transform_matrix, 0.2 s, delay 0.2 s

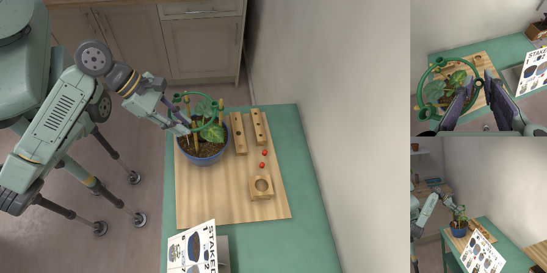R 509 -254 348, 57 -35 -74, -52 -85 0, 22. Base. Camera 500 -605 881, 9 49 -87, 97 -25 -4
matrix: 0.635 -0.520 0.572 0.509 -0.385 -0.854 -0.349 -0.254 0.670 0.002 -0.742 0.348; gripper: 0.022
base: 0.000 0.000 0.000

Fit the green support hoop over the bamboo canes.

matrix: 0.640 -0.519 0.566 0.537 -0.387 -0.855 -0.345 -0.221 0.663 0.002 -0.748 0.336; gripper: 0.000
